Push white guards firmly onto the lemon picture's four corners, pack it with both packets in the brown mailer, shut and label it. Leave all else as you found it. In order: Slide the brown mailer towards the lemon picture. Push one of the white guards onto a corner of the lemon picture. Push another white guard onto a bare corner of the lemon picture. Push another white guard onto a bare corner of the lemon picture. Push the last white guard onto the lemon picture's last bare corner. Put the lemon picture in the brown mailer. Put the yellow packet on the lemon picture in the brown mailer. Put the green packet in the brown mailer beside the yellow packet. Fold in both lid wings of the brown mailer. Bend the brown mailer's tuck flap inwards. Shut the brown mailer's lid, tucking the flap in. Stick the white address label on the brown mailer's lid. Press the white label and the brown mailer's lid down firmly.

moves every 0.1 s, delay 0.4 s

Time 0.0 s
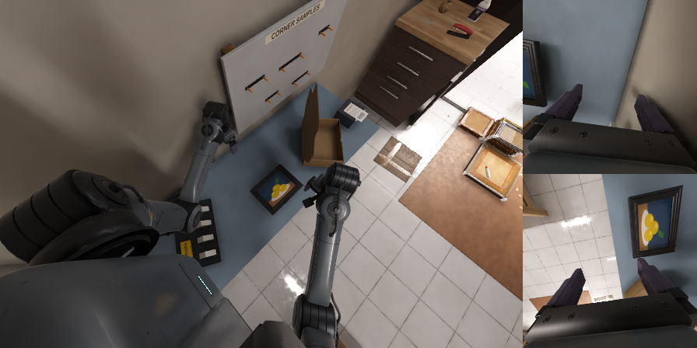C569 R552669290500600500431500573094e532642206 L461688358500600500431500573094e438650272 E546569

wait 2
Le492500503
Le486499506
Le486498507
Le488498508
Le489498508
Le489498509
L505500488e487499501
L516500464e482501484
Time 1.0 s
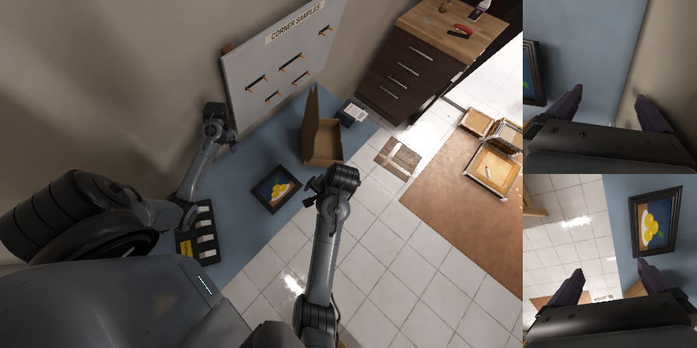C569 R552669290500600500431500573094e532642206 L461688358500600500431500572094e433650274 E546569

L522500449e477501476
L515501463e484500485
L505500488
hold
hold
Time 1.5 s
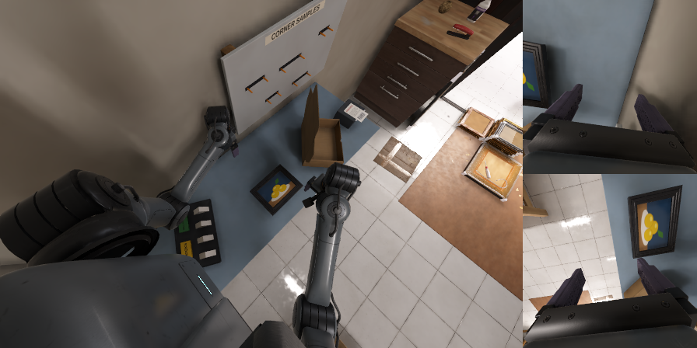C569 R552669290500600500431500573094e532642206 L463688354500600500431500572094e426649274 E546569

hold
hold
R500498500 L500498500
R500492500e500493500 L500493500e500493500
R500484500e500484500 L500485500e500484500
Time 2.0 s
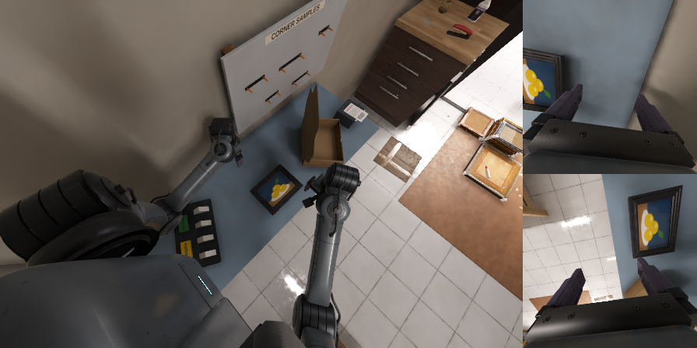C569 R552669290500600500431500573094e532642206 L468688342500600500431500572094e422649270 E546569

R500500500e500497499 L500500500e501497499
Re500509500 L500509500e500509500
hold
hold
hold
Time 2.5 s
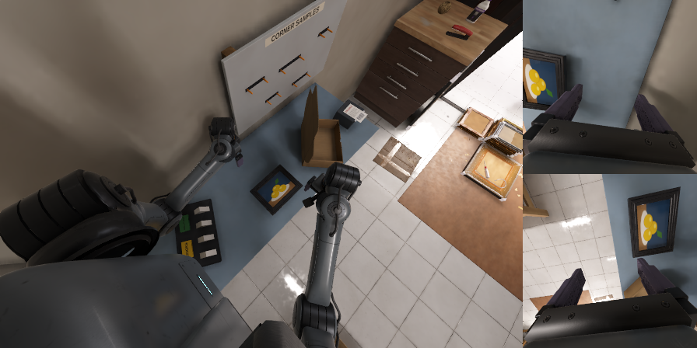C569 R552668290500600500431500573094e532642207 L468688342500600500431500572094e421649270 E546569

L505501498501500499500
L528503493508500491500
L548504488515500484500
L537503488511500488500
L513500496
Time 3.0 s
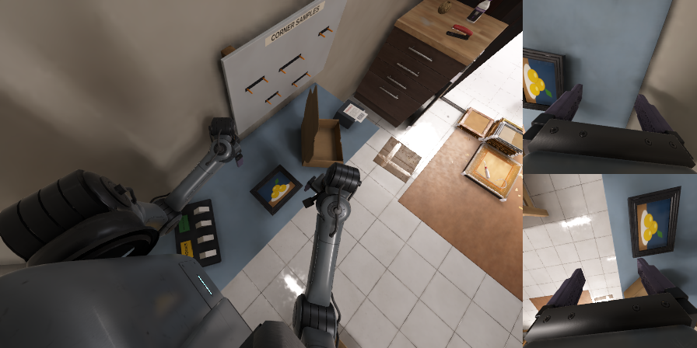C569 R552668290500600500431500573094e532642206 L468687342500600500431500572094e421649270 E546569

hold
hold
hold
hold
R500498501 L500498500
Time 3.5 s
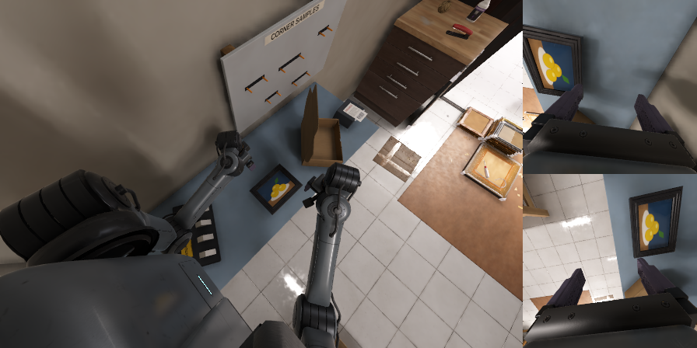C569 R552669290500600500431500573094e532642207 L482689338516598514431501573094e431651257 E546569

R500491500e500491501 L500492500e499492500
R500483500e500483500 L500484500e500483500
R500477501e500478501 L500477501e498478501
R500474500e501478502 L500474500e496479503
R500476500e501479501 L500476500e497480502
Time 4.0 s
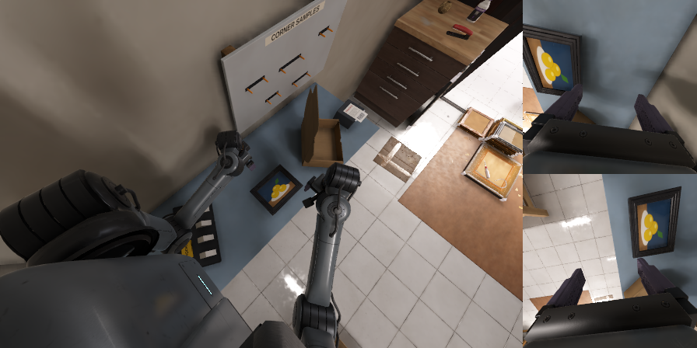C569 R552668290500600500431500573094e532642206 L482688338516598515431500573094e431651257 E546569

R500480500e500480500 L500480500e500480500
R500482499e500480500 L500482499e501480499
R500486500e499481498 L500485500e504480496
R500494500e499487498 Le505486495
hold
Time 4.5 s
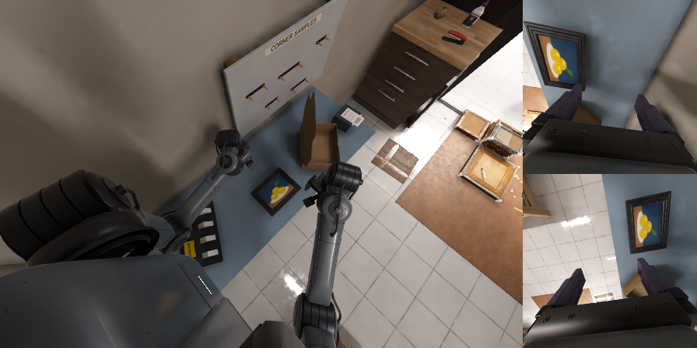C569 R552666290500600500431500573094e533642207 L482687338516598515431500573094e429651258 E546569

hold
R500499500 L500499500
hold
hold
hold
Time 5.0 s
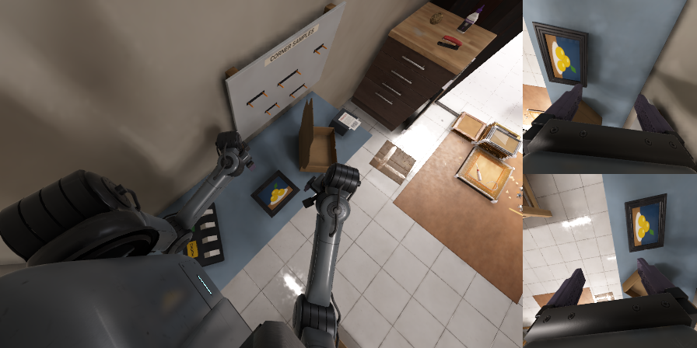C569 R552669290500600500431500573094e532642206 L482689338516598515431500573094e431651257 E546569

Re508499500
hold
Re510498500
hold
hold
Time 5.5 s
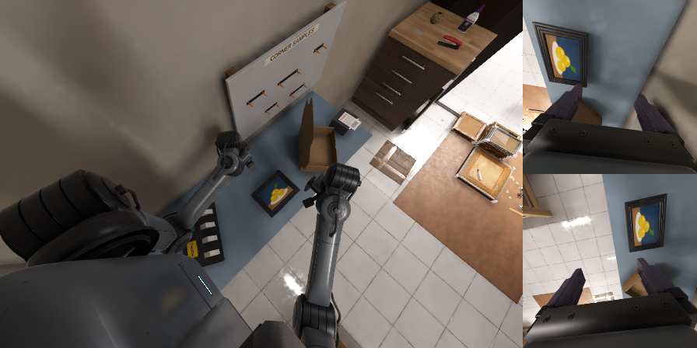C569 R552669290500600500431500573094e533642206 L482689338516598515431500573094e431651257 E546569

hold
hold
B501498504
B503495511
B505492519
B507488527
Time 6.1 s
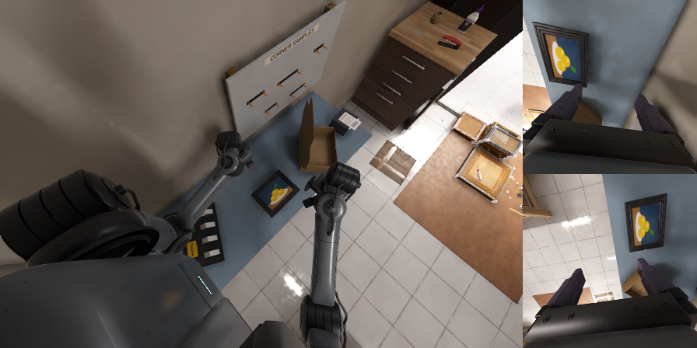C569 R552669290500600500431500573094e536641206 L482689338516598515431500573094e431651257 E546569

B509484534
B511481541
B513479548
B515477555
B517474560
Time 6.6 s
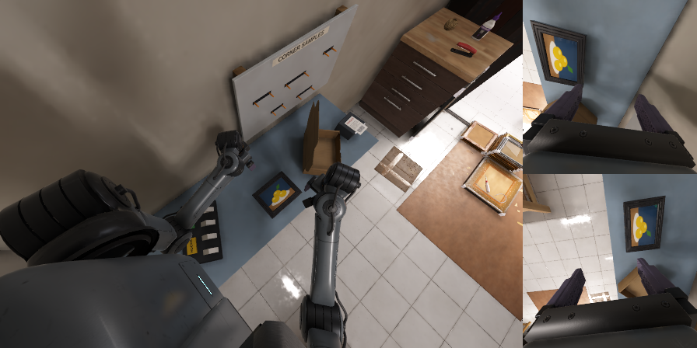C569 R552669290500600500431500573094e535641206 L482689338516598515431500573094e431651258 E546569

B519471565
B520470570
B521469573
B522467576
B522466579
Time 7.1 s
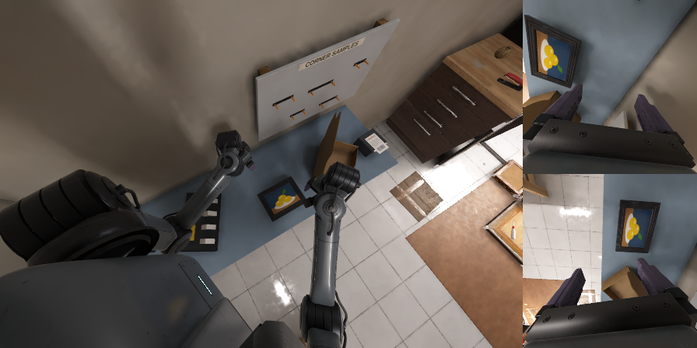C569 R552669290500600500431500573094e535641205 L482689338516598515431500573094e430651258 E546569

B523465581
B523465582
B524465582
B524465581
B523466580
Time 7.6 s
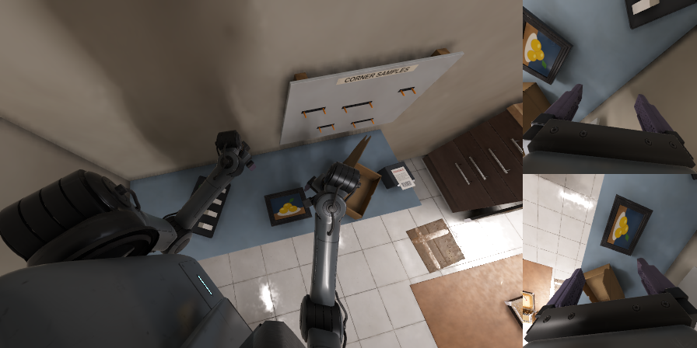C569 R552669290500600500431500573094e534641205 L482689338516598514431501573094e430651259 E546569

B522467578
B521468575
B520469571
B519470567
B517473562
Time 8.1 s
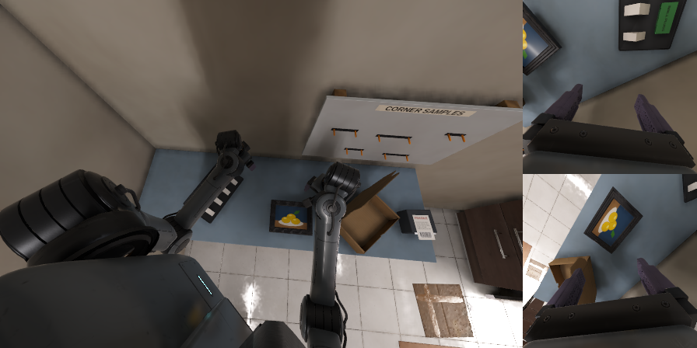C569 R552669290500600500431500573094e536641206 L482689338516598515431501573094e431651257 E546569

B516475557
B514478551
B512481544
B510484537
B508486530
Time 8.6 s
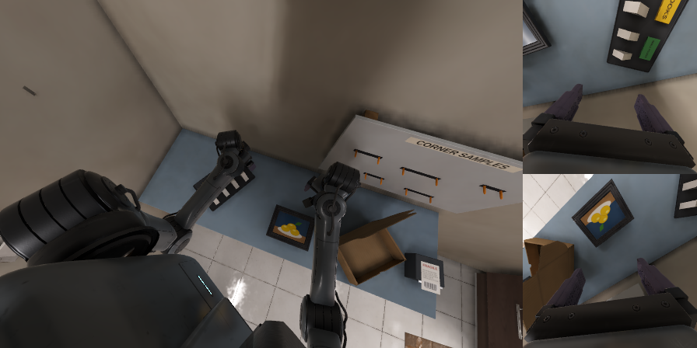C569 R552669290500600500431500573094e535641205 L482689338516598515431501573094e431651258 E546569

B506490523
B504493515
B502497507
hold
hold
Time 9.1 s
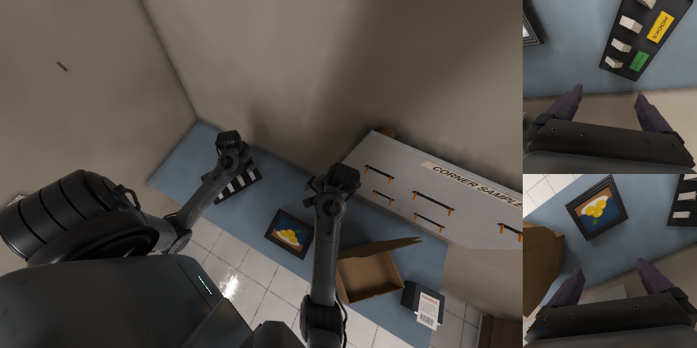C569 R552669290500600500431500573094e536641206 L482689338516598515431500573094e431651257 E546569

hold
hold
E496499
E476496
E445490
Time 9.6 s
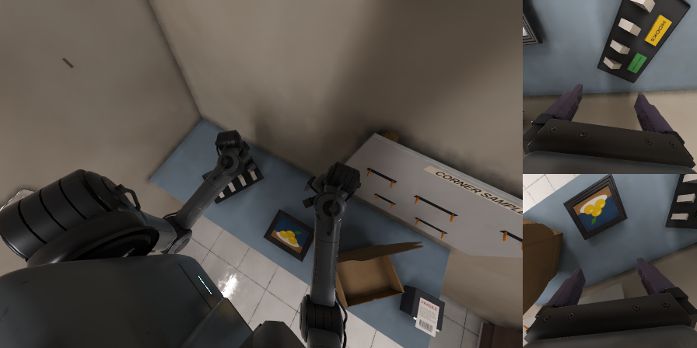C569 R552669290500600500431500573094e536641206 L482689338516598515431500573094e431651257 E546569

E415484
E400481
E406482
E431488
hold
hold
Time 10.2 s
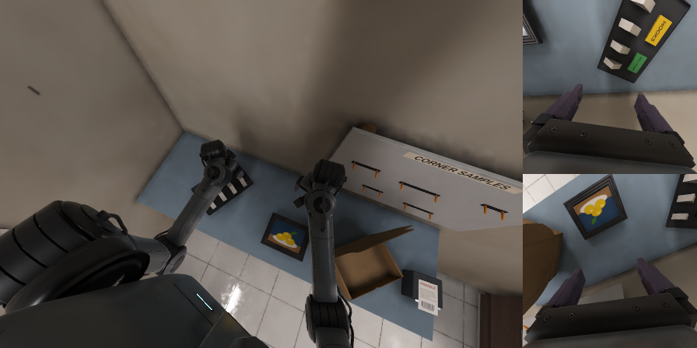C568 R544669296500600500422500563094e540642211 L468689334514598517422500563094e428652247 E539567

hold
hold
hold
hold
hold
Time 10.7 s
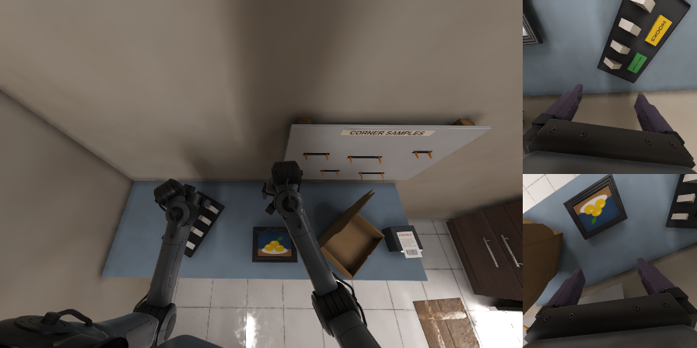C563 R516670307500600500404500527094e546643227 L432690313506598521404500528094e429653217 E516563

L501500501
L503500505501502501500
L507499511502505503500
L513498518503508505500
L519497525505512507500
L525497530507515509500
L530498534508518510500
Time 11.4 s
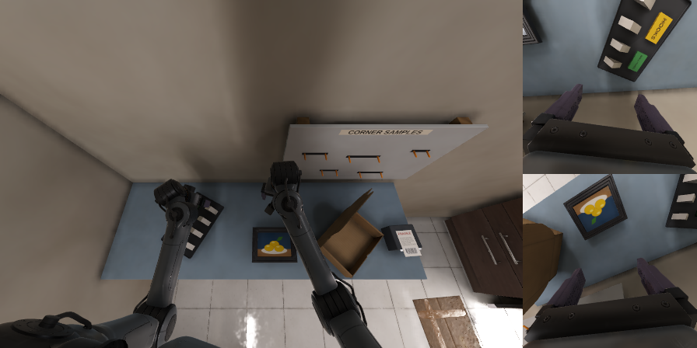C563 R516670307500600500404500526094e546643228 L432690314505598521404499529094e429653217 E515563

L535498535509520512500e489497523
L541499535510523513500e484495525
L544503532511525513500e484494528
L546508527511527513500e485492530
L544516520509529513500e483490530
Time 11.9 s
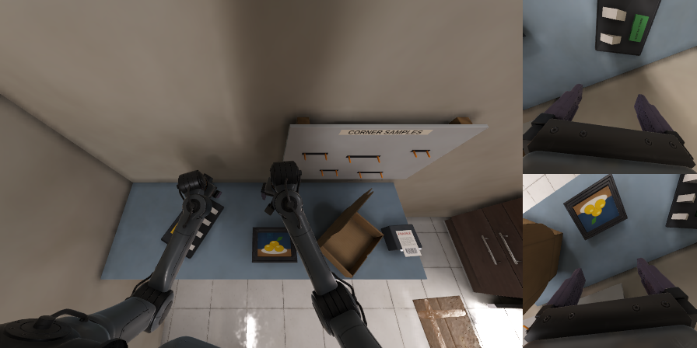C563 R516670307500600500404500526094e546643227 L445689329497595532417479552094e425652227 E515563

L538524512507530513500e481487530
L528533504505530513500e480484530
L518539498502530512500e479482529
L512537496500531510500e479479531
L509531494498532506500e479475533
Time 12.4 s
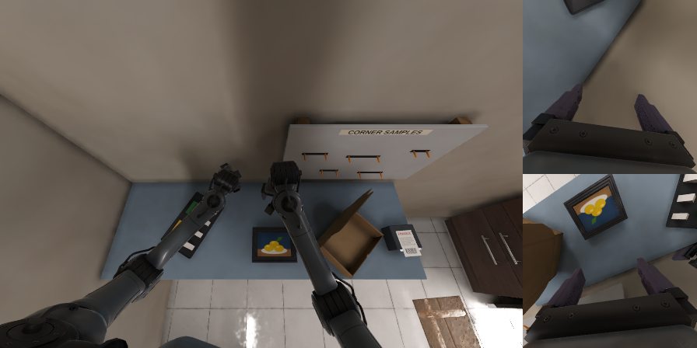C563 R516670307500600500404500526094e546643227 L467693343494586550454453575094e415648244 E515563

L501528489494530504500e480471533
L485529482489526504500e481470530
L467529477485521505500e481470526
L452525474482515507500e482471522
L443519474481510508500e484472518
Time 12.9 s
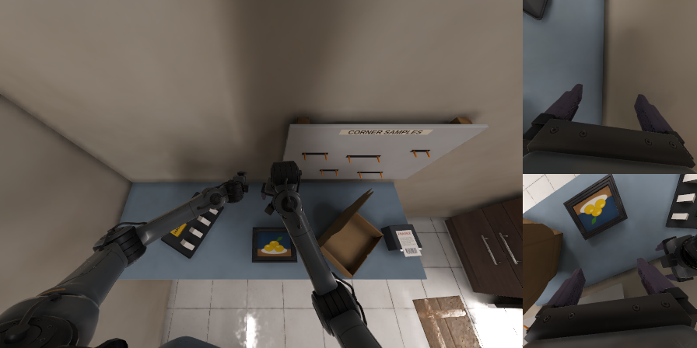C563 R516670307500600500404500526094e546643227 L477713343509584553518446582094e404637262 E515563

L441513474481505508500e486474514
L443507476483502507500e488478511
L450502479485500507500e490482508
L460499482488499506500e493486507
L472498487491498504500e496490505
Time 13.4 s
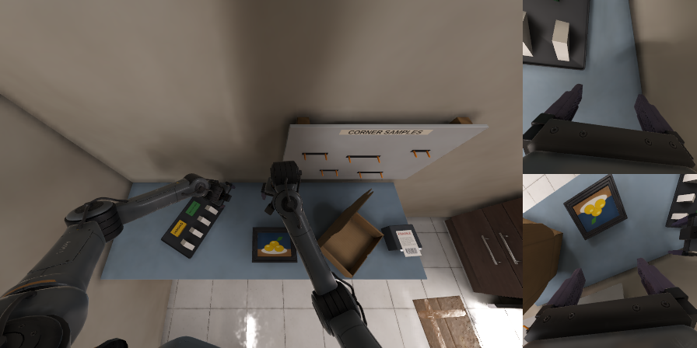C563 R516670307500600500404500526094e546643228 L457725331512596526547471584094e394621275 E515563

L484499493495499502500e498494502
L494499498498500501500
L499500499
L501500500
hold
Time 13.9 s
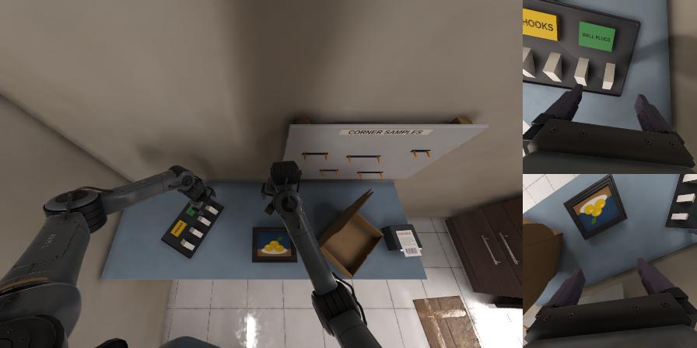C563 R516670307500600500404500526094e546643227 L432726321500600501548499588094e389612279 E515563

hold
R502501502501499499500
R508504506503495497500
R517507511505491493500
R526510516507486490500
R534513522509480487500
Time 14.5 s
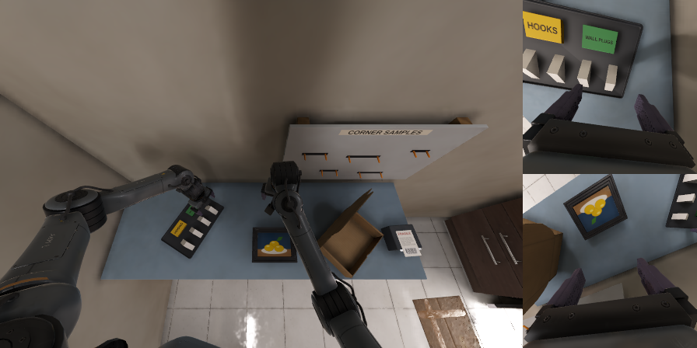C563 R516670307500600500404500526094e546643227 L431727320500600500548500588094e389611279 E515563

R540514527509475484500
R545515529509471482500
R548516529508466480500
R551518527506462479500
R552520524503459478500
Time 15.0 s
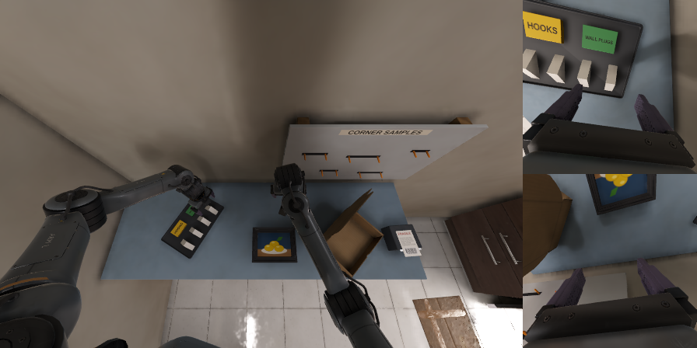C563 R527675315514598512401513505094e554643228 L431727320500600500548500588094e389611279 E515563

R553522517499456478500e550485494
R555525507494455479500e552481492
R558528496490456481500e551479489
R560530483487457484500e549476486
R561530470483459487500e546474484
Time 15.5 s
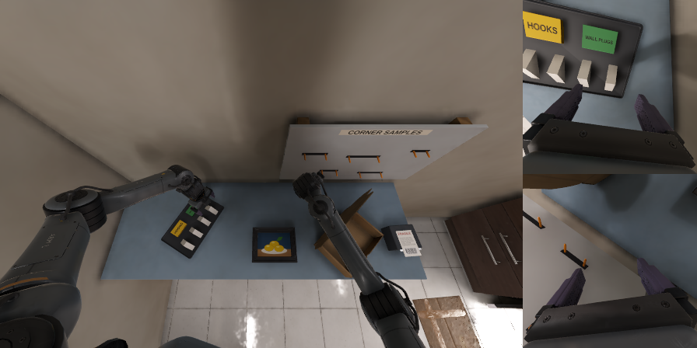C563 R556686331532585542436553443094e576639227 L431727320500600500548500588094e389611279 E515563

R563527458481463490500e542472483
R563523448479467494500e538471482
R562517440479472497500e533471482
R557510438480476500500e529472482
R550505437481481503500e524474483
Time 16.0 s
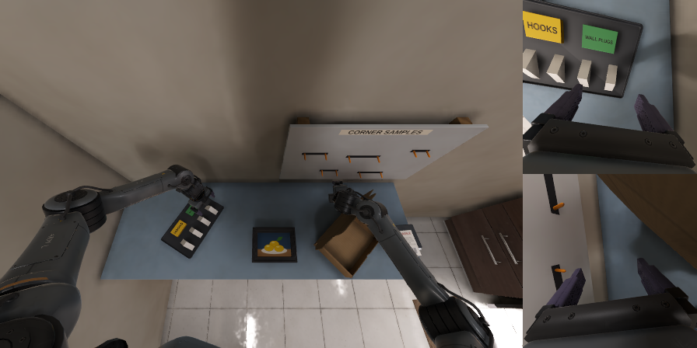C563 R588701322521587545517542411094e603627221 L431726320500600500548500588094e389611279 E515563

R543499440483485504500e520476484
R535495447485489504500
R526493456488492504500
R518494467491495504500
R511496479494497503500
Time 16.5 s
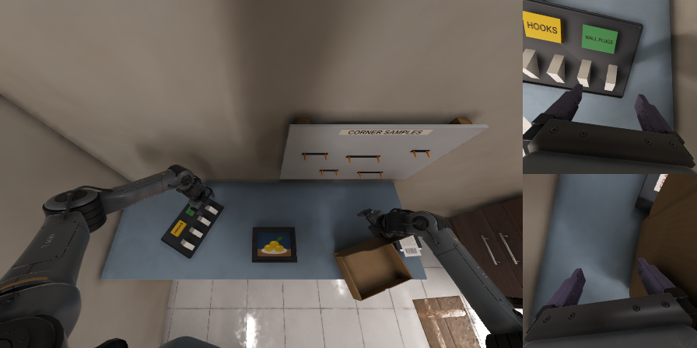C563 R617707292509598520556511418094e621611210 L431726320500600500548500588094e389611279 E515563

R505498491
hold
R500500500
hold
hold
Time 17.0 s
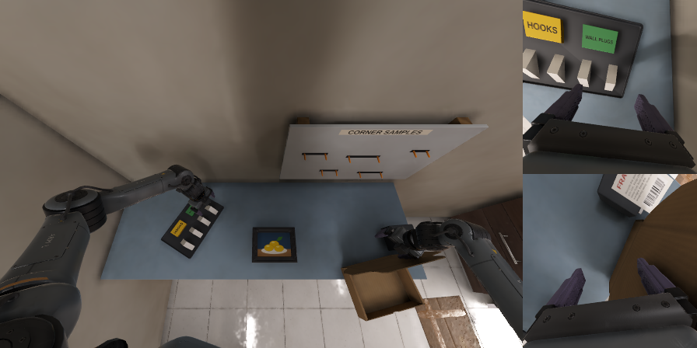C563 R631704270500600500568500426094e627604204 L431726320500600500548500588094e389611279 E515563

R500523500500500500460 L500500500500500500460
R500546501500500500460 L500500500500500500460
R497556500500500500460 L499500500500500500460
R499550500500500500460 L500500500500500500460
R501531499500500500460 L500500500500500500467
R500510500501500499473
hold
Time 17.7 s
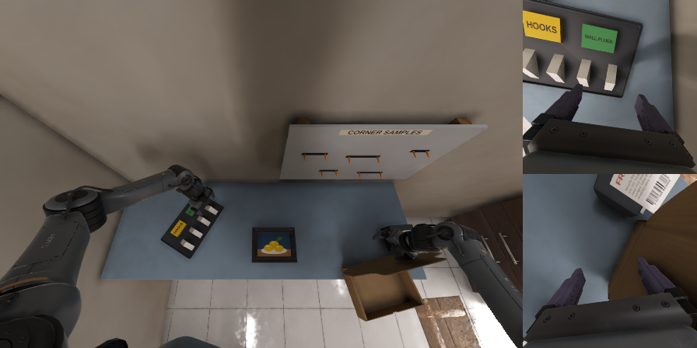C563 R631711270500600500568500426094e624608207 L431727320500600500548500588094e389611279 E515563

R500500499500500500500
hold
R500500501
hold
hold
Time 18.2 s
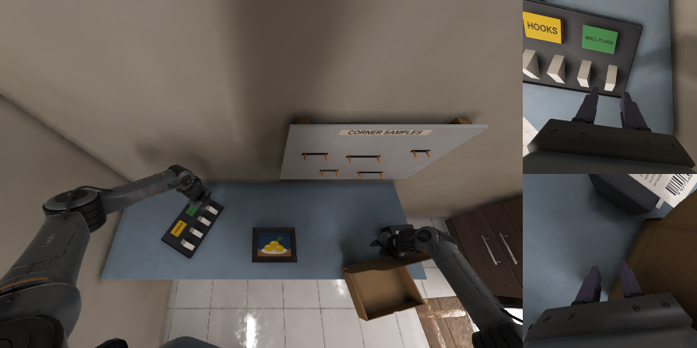C563 R631728270500600500568500426035e618615211 L431726320500600500548500588040e389611279 E515563

hold
R498496507
R497491515
R497488518
R497486517
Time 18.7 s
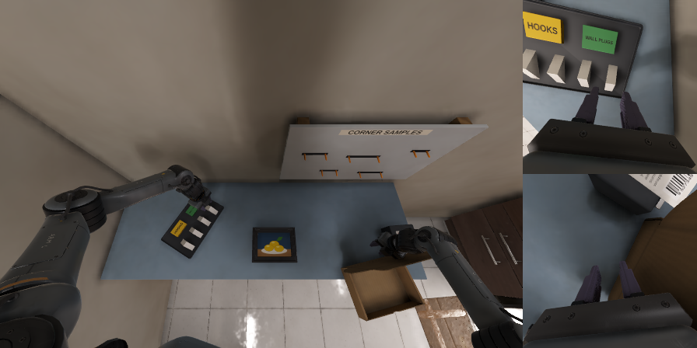C563 R631728270500600500568500426035e618615212 L431726320500600500548500588040e389611279 E515563

R498477515501502500500
R501465514503504501500
R505456512504506502500
R505451511504506502500
R504449511504506502500
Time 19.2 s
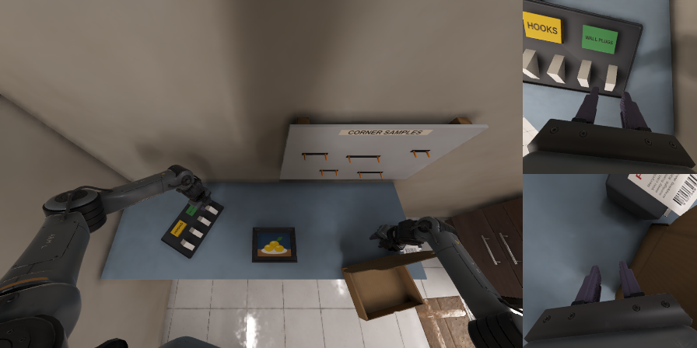C563 R629722278500600500567500426035e617614216 L431726320500600500548500588040e389611279 E515563

R504449511504507502500 L500500500
R505449511505507502500
R505449511505506502500
R505450508504506502500e511476493
R505453505504506502500e512470492
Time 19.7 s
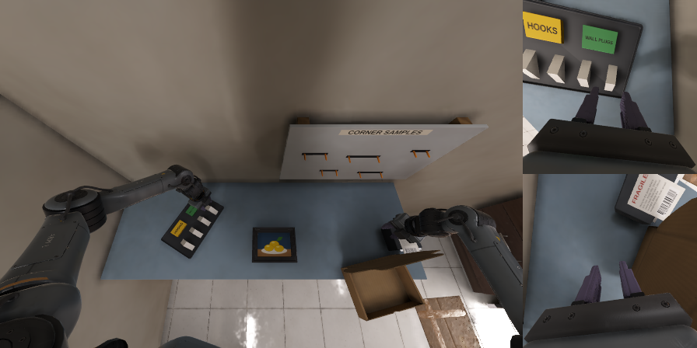C563 R631696284498600508559508419035e625604210 L431726320500600500548500588040e389611279 E515563

R508459495503506501500e512470486
R509466484502506501500
R511474472500507502500
R512481463498507502500
R513486456497506501500
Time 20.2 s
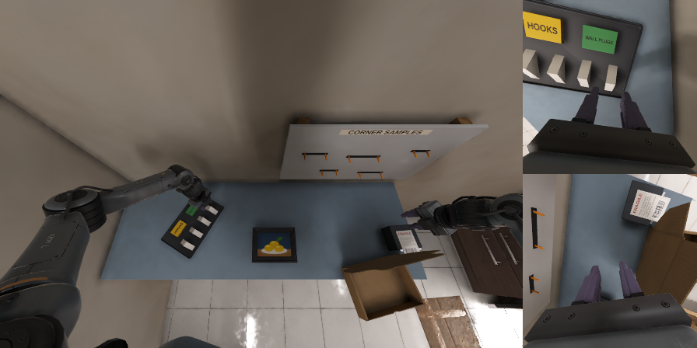C563 R634669288496598517548517414035e631591205 L431726320500600500548500588040e389611279 E515563

R514489452498506501500
R513496451498506501500
R512502452497505500510
R510509453496504500500
R510516453495504500500
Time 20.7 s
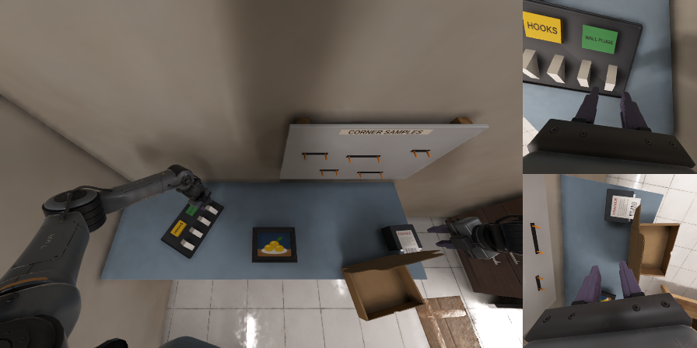C563 R641657269497599516537516408035e635580189 L431726320500600500548500588040e389611279 E515563

R509522453495503499500
R507525454496503499500
R507527456496503499500
R507528458495503499500
R506530463495503500500
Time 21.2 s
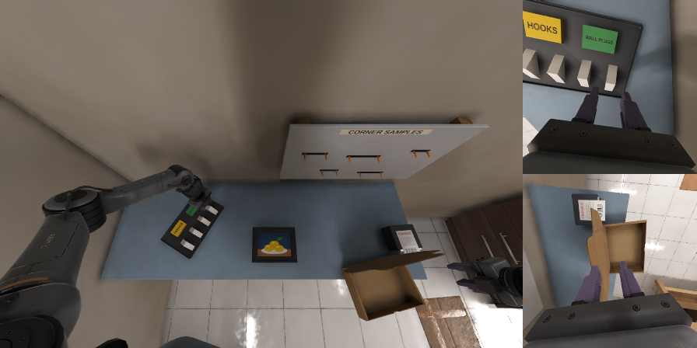C563 R646660246498599511529511405035e634567170 L431726320500600500548500588040e389611279 E515563

R505532469496503500500
R503535476498502499500
R502538482
R501540488
R500542493
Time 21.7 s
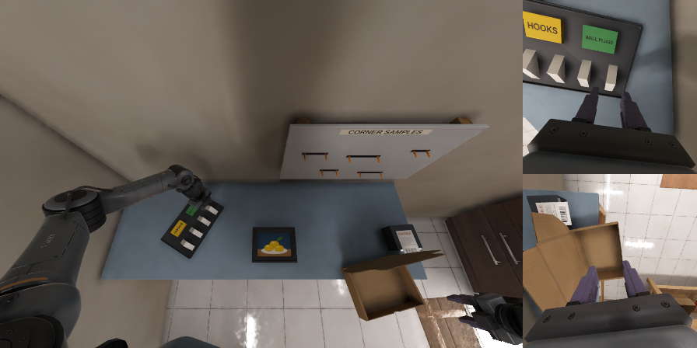C563 R650675222499600502523502403045e633561164 L431726320500600500548500588040e389611279 E515563

R499543496
R499544498
R499544499
R499544499
R499544499
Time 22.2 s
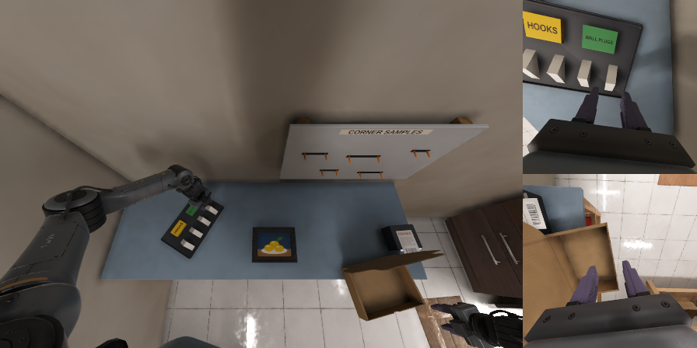C563 R651699213500600500522500402045e634569168 L431726320500600500548500588040e389611279 E515563

R499541500e495531519
R499525500e496519512
hold
R501500498
hold
